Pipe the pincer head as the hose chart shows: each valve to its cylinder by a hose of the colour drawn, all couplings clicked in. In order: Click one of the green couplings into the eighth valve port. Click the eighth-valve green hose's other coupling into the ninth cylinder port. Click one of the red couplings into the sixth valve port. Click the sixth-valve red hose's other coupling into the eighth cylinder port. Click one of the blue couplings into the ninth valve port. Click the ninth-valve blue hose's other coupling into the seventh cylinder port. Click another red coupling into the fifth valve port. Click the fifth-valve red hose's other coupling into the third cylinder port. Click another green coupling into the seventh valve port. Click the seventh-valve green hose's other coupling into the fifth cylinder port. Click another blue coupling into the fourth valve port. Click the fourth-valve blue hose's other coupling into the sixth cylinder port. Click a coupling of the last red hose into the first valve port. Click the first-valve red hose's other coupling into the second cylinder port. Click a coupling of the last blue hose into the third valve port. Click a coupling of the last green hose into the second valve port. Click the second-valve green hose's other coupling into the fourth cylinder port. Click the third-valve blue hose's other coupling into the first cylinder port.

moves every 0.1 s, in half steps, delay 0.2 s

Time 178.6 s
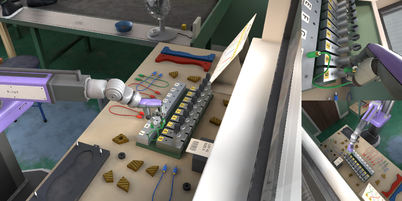C538 R500712484540578451585489551000t514536622i518559622m507532570r492529565l483531557e432672493

R509524494465492498500t503513496i500489497l501500500
R508530492476494502500t503508497i500493498
R506534492488498503500t503509497i500493498m500500501r500500499l501500501
R504530493497500505500m500500502r500501499l500500502
Rr500501500l500500503
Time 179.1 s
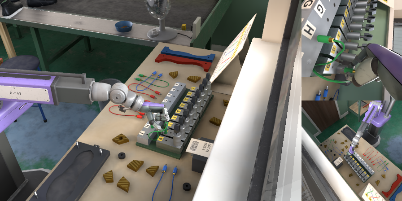C538 R502718482542565437583500556000t515535622i517559622m507532570r492529564l483531557e434680497

hold
hold
R496504501
R494510501
R496512501498500500500t501509497m500500501
R498508499
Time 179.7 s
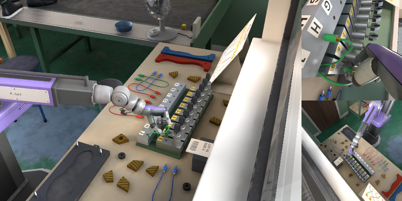C538 R502721482541566437583502556000t515535622i516560622m507532572r492530565l483531559e435682498

R500506498
R498504499
R498502499
R498502499i501491498
Rt502511496i501489497m500500499r499500498l501500500
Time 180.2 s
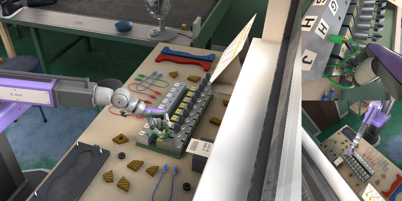C538 R502723482541565437583502556000t514535622i516560622m507532573r492530565l483531559e435684498

Rt503513496i502488497m500500498
Rt503514495i502486496l501500499
Rt503516494i502485495r500499498
Rt504518493i503484495m500500499
R500498498
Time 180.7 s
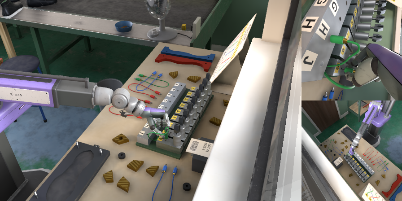C538 R502723482541565437583502556000t514535622i516559622m507532571r492530565l482530558e435684498

R500492498
R500490498
Rt503515494i501487496m500500499l501501500
Rt502510497i500492498
Rt503509497i500493498m500500501l501500501
